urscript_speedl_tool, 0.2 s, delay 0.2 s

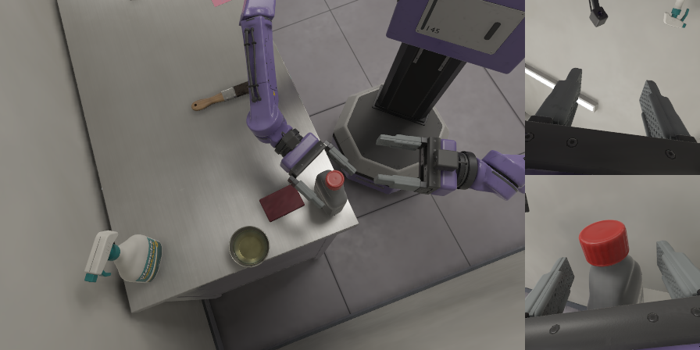R 95 795 227, 71 17 -69, -70 0 -71, 94. L 170 654 235, -99 -7 15, -15 -1 -99, 66. Camera 927, -8 95 31, 100 8 0

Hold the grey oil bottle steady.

speedl(in_tool([-0.061, 0.000, 0.020, -0.16, 0.01, 0.02]), a=5) # right
rq_move(52) # right
speedl(in_tool([0.076, 0.051, 0.046, 0.53, 0.79, 0.04]), a=5) # left
rq_move(75) # left
